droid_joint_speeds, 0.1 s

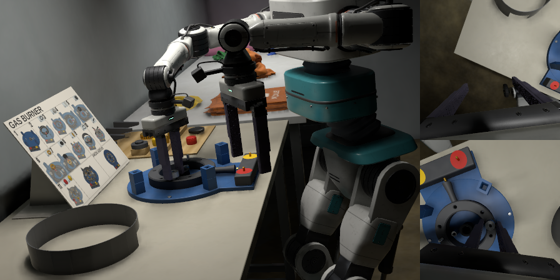R joints 89 -2 -100 56 -85 81 -65, 534 27 57, -1 0 -100, 84 54 -1, 36. L joints 113 69 -107 96 -82 94 -151, 449 410 177, 0 0 -100, 5 -100 0, 128. Torso joints 345. Base. Camera 867 1586 587, -26 -92 -28, -94 31 -14

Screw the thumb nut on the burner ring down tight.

[-0.02, 0.00, 0.04, 0.01, -0.05, 0.02, -1.91, 0.72, 0.00, 0.00, 0.00, 0.00, 0.00, 0.00, 0.00, 0.00, 0.000, 0.000, 0.000, 0.00]
